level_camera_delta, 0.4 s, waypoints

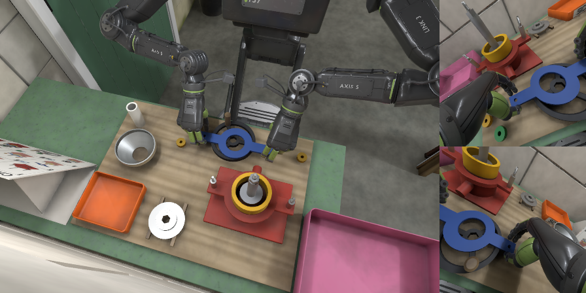R -74 744 428, 16 99 -5, -29 0 -96, 29, tips 15 24 124, 24 67 125, 7 68 126, -10 43 56, -22 42 51. L 119 738 374, -16 99 4, 27 0 96, 29, tips 15 -24 125, 24 -68 125, 7 -68 126, -10 -42 56, -22 -42 51. Base. Camera 787, -3 89 46, 100 3 0

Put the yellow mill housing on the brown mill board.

R503418497492491503513t500495500i500508500m500509499r500498506l501497504 L502412497499502498516t500508500i500491500m500491500r500502506l500502505 B500500500
